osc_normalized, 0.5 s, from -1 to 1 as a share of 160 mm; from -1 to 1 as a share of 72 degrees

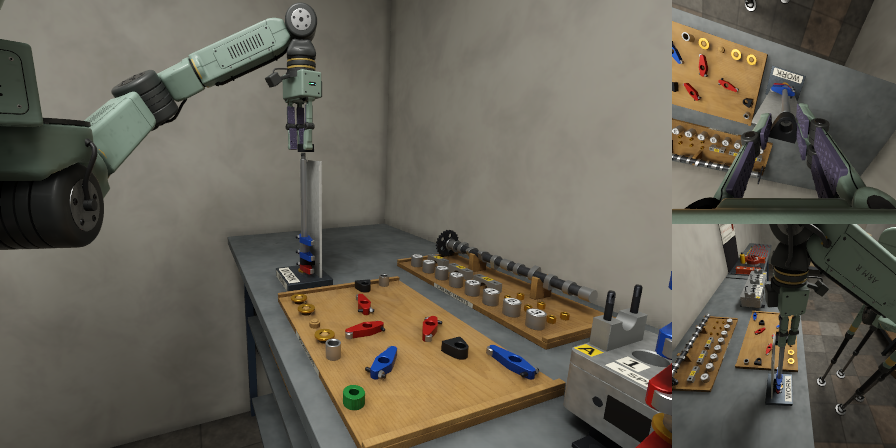R 718 31 343, 0 0 -100, 18 98 0, 31. Base. Camera 138 -583 327, 73 65 -21, 66 -75 0

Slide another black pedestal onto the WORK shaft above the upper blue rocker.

[0.001, -0.005, -0.196, -0.008, -0.011, -0.001, 0.55, 0.000, 0.000, 0.000]
